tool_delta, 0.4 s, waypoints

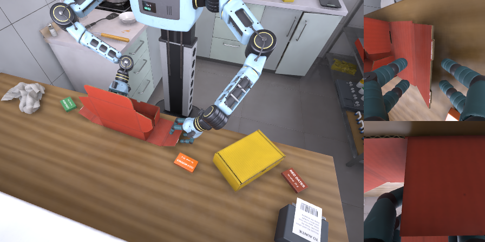R -316 683 604, -28 61 -74, 93 -1 -36, 0, tips 17 -4 130, 19 8 130, -19 6 130, -19 -3 128. L -5 691 471, -57 79 23, 73 62 -29, 47, tips 19 31 131, 19 -32 131, -19 -31 131, -19 31 131. Base. Camera 730, 1 79 62, 100 -1 0

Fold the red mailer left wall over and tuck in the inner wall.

R504498505501498499501t501526482i500463472m500463470r500534472 L498473512507499500499t500500500i500500500m500500500r500500500 B500500500
